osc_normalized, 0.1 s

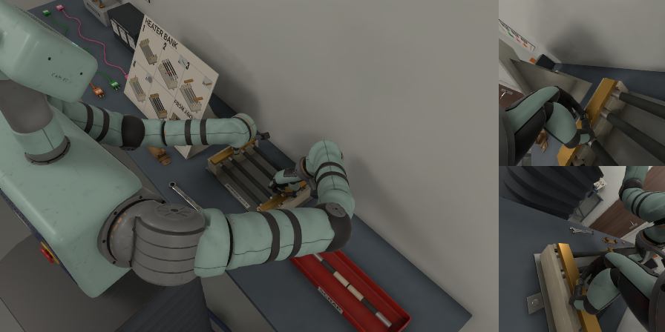R 454 -138 58, 0 0 -100, -41 91 0, 4, tips 15 27 90, 15 50 92, 5 37 62. L 484 87 60, 0 0 -100, -43 -90 0, 4, tips 15 -27 91, 15 -50 92, 5 -37 62. Base. Camera -108 -540 1011, 46 44 -77, 68 -74 -1

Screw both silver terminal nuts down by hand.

[0.002, 0.003, 0.000, 0.001, 0.001, -0.080, 0.87, -0.001, -0.007, -0.002, 0.000, 0.000, 0.000, 0.000, 0.000, 0.000, -0.003, 0.001, -0.001, 0.000, 0.000, -0.072, 0.87, 0.000, -0.016, -0.006, 0.000, -0.003, -0.011, -0.003, 0.002, -0.006, 0.000, 0.000, 0.000]
